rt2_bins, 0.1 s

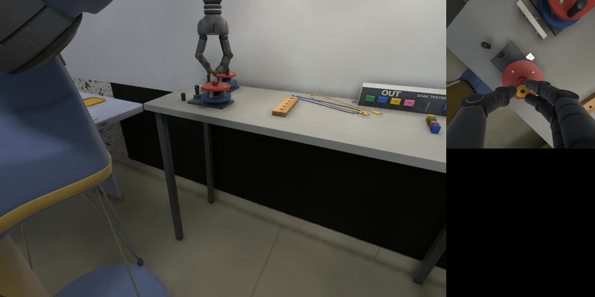R 659 31 991, -1 0 -100, 87 -50 -1, 14, tips 0 -18 176, 15 18 177, -15 19 178. Base. Camera 30 -637 1152, 62 62 -48, 70 -71 -2

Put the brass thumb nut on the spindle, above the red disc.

0 129 128 128 128 128 128 254 128 128 128 128 128 128 128 128 128 128 128 128
